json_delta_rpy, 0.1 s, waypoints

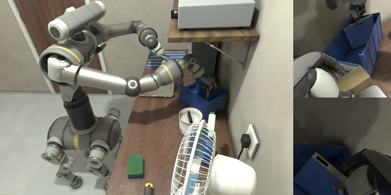R 844 -35 123, 4 -1 -100, 98 -20 5, 8, tips 13 31 104, 20 51 105, 6 51 105, -9 36 47, -18 35 42. L 628 110 146, 1 -26 -97, -100 -1 -1, 27, tips 14 -21 104, 19 -60 105, 5 -59 105, -8 -36 47, -18 -35 43. Camera 697 -912 763, -17 77 -61, 99 15 -8

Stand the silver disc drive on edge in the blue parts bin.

{"right": {"position": {"x": 0.0, "y": -0.2, "z": -0.4}, "grip": 0.12, "thumb": {"thumb_x": -0.2, "thumb_y": -0.6, "thumb_z": 0.0}, "index": {"index_x": -0.3, "index_y": 0.7, "index_z": -0.1}, "middle": {"middle_x": -1.0, "middle_y": 1.0, "middle_z": 0.0}, "ring": {"ring_x": -0.3, "ring_y": -0.6, "ring_z": 0.6}, "little": {"little_x": 0.6, "little_y": -0.8, "little_z": 0.7}}, "left": {"position": {"x": -0.1, "y": -0.7, "z": 0.0}, "grip": 0.13, "thumb": {"thumb_x": 1.2, "thumb_y": -19.8, "thumb_z": -6.2}, "index": {"index_x": -0.9, "index_y": 10.0, "index_z": -2.2}, "middle": {"middle_x": -0.1, "middle_y": 10.8, "middle_z": -3.7}, "ring": {"ring_x": -0.1, "ring_y": 0.5, "ring_z": 0.2}, "little": {"little_x": 0.6, "little_y": 0.9, "little_z": -0.1}}}
